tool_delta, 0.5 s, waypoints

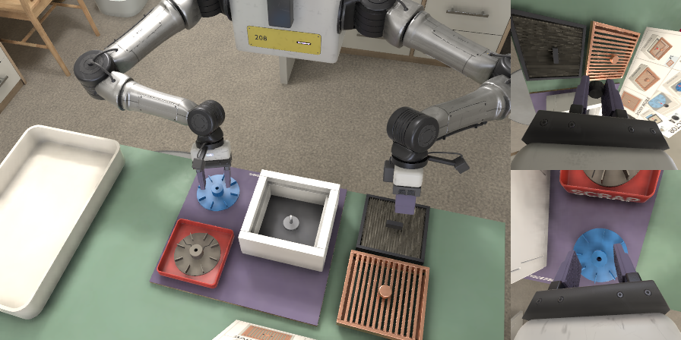R -184 993 688, 2 87 -49, -100 0 -4, 54. L 245 874 527, 0 91 -41, -27 -39 -88, 23. Base. Camera 1062, -7 81 59, 100 8 0

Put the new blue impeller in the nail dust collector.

R484501530500500500492 L500500500500500500477 B500500500
